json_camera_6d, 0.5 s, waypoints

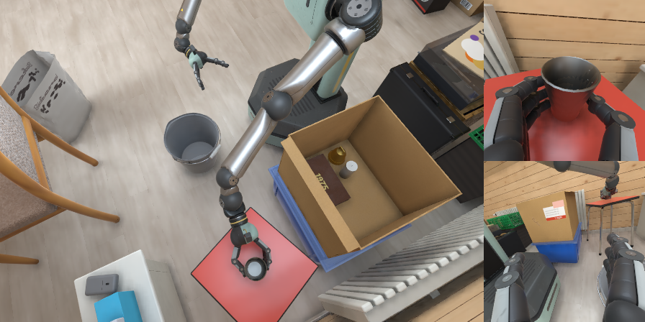R -131 -396 1244, 66 71 -24, -75 65 -14, 126, tips 0 -75 145, 23 74 147, 0 74 147, -23 74 147. L 45 345 883, 35 94 -4, -93 34 -13, 51, tips 0 40 145, 23 -31 146, 0 -29 146, -23 -28 146. Camera 1465, -1 -40 -92
{"right": {"position": [-0.131, -0.396, 1.244], "rotation": [-0.061, -0.271, -0.961, -0.746, 0.652, -0.136], "gripper": 0.126, "thumb": [0.000, -0.075, 0.145], "index": [0.023, 0.074, 0.147], "middle": [0.000, 0.074, 0.147], "ring": [-0.023, 0.074, 0.147]}, "left": {"position": [0.045, 0.345, 0.883], "rotation": [0.106, -0.087, -0.991, -0.931, 0.341, -0.130], "gripper": 0.051, "thumb": [0.000, 0.040, 0.145], "index": [0.023, -0.031, 0.146], "middle": [0.000, -0.029, 0.146], "ring": [-0.023, -0.028, 0.146]}}

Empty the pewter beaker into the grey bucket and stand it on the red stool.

{"right": {"position": [-0.131, -0.396, 1.244], "rotation": [-0.061, -0.271, -0.961, -0.746, 0.651, -0.137], "gripper": 0.126, "thumb": [0.000, -0.075, 0.145], "index": [0.023, 0.074, 0.147], "middle": [0.000, 0.074, 0.147], "ring": [-0.023, 0.074, 0.147]}, "left": {"position": [0.046, 0.349, 0.893], "rotation": [0.114, -0.087, -0.990, -0.931, 0.338, -0.137], "gripper": 0.037, "thumb": [0.000, 0.015, 0.140], "index": [0.023, -0.018, 0.143], "middle": [0.000, -0.018, 0.144], "ring": [-0.023, -0.017, 0.144]}}
